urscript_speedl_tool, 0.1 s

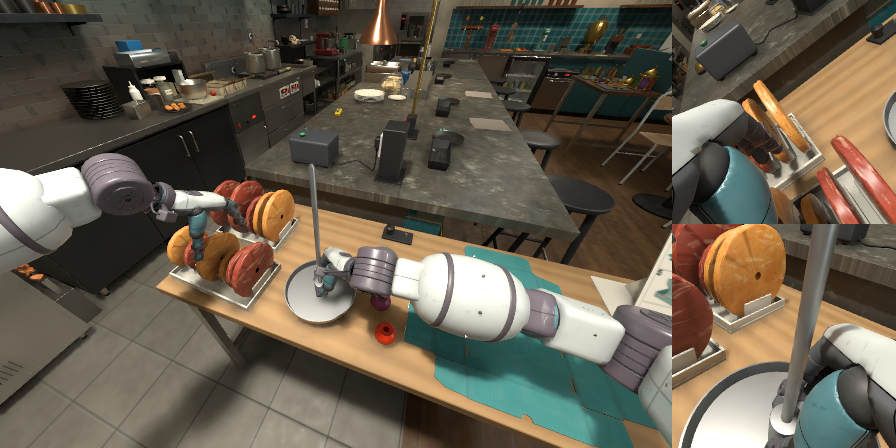R -44 569 393, -42 91 -3, -6 1 100, 26, tips 21 32 153, 30 78 155, 6 79 155. L -308 442 453, 0 100 1, -44 1 -90, 119, tips 21 14 152, 30 -130 153, 6 -130 155. Base. Head 6 41. Camera 624, 0 66 75, 100 0 0

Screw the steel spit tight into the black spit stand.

speedl(in_tool([-0.007, 0.001, -0.004, -0.60, 0.05, 1.33]), a=5) # right
rq_move(231) # right
set_thumb([0.000, 0.000, 0.000]) # right
set_index([0.000, 0.000, 0.000]) # right
set_middle([0.000, 0.000, 0.000]) # right
speedl(in_tool([0.000, 0.000, 0.000, 0.00, 0.00, 0.00]), a=5) # left
rq_move(0) # left
set_thumb([0.000, 0.000, 0.000]) # left
set_index([0.000, 0.000, 0.000]) # left
set_middle([0.000, 0.000, 0.000]) # left
set_base([0.000, 0.000, 0.00])
set_head([0.00, 0.00])
